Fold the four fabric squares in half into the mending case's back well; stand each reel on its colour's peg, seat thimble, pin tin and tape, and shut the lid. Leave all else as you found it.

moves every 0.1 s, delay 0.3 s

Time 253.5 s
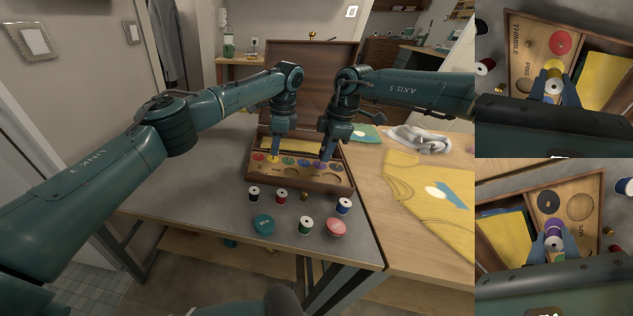C538 R565586357500600500479500402027e594523287 L531585364500600500521500598025e472539318 E512538

R500500500 L500501500
R500501500
R500502500 L500502500
R500502500 L500502500
R500503500 L500503500
R499504500 L500504500
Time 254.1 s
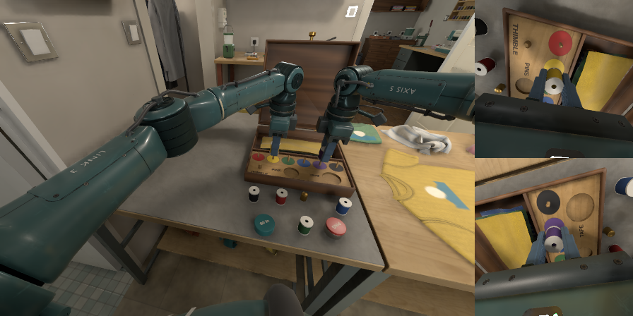C538 R565587357500600500479500402027e594523287 L531586364500600500521500598025e471539318 E512538

R499505500 L500505500
R500505500 L500506500
R500506500 L500506500
R500507500 L500507500
R500507500 L500507500
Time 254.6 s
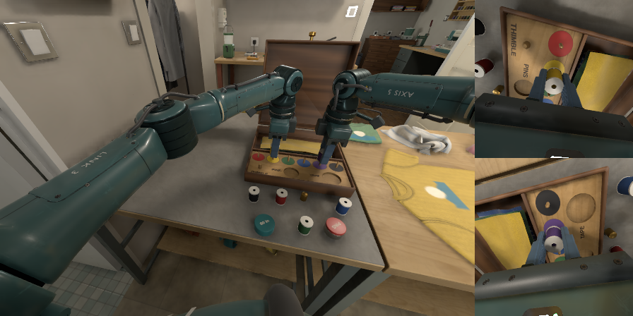C538 R565589357500600500479500402027e594524287 L531588364500600500521500598025e471540318 E512538

R500506500 L500506500
R500504500 L500504500
R500502500 L500503500
hold
hold
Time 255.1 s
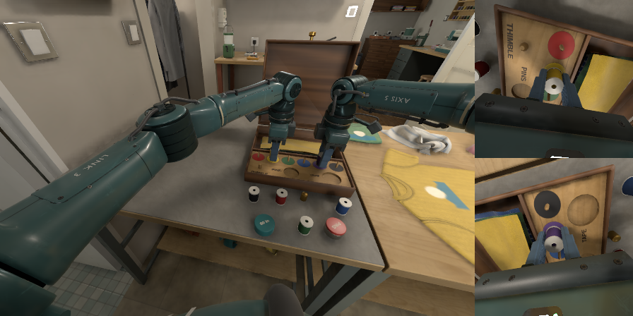C538 R565592357500600500479500402027e594526287 L531591364500600500521500598025e471542318 E512538

R500500500
R500500500500500500506 L500500500500500500508
hold
hold
hold
hold
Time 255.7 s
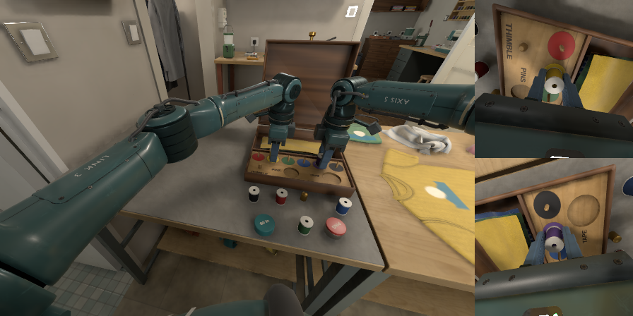C538 R565592357500600500479500402031e594526287 L531592364500600500521500598027e471543318 E512538

hold
R500494500 L500494500
R500488500 L500488500
R500484500 L500484500
R500484499 L500483499
R500482497 L500482497
R501481493 L500481494
R501484488 L500484489
